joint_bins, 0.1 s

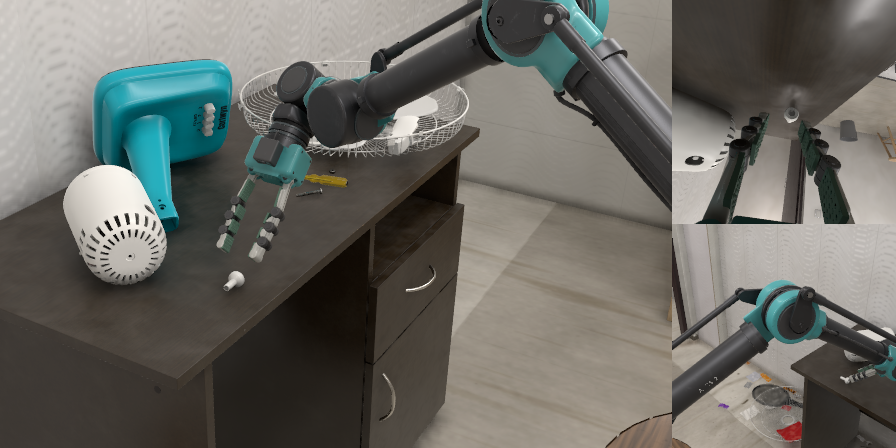R joints 22 59 124 43 105 75, 965 -158 52, 0 71 -70, -100 0 0, 43. Camera 266 836 712, 43 -78 -46, -87 -49 3

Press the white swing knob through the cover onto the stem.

128 128 128 128 128 128 96
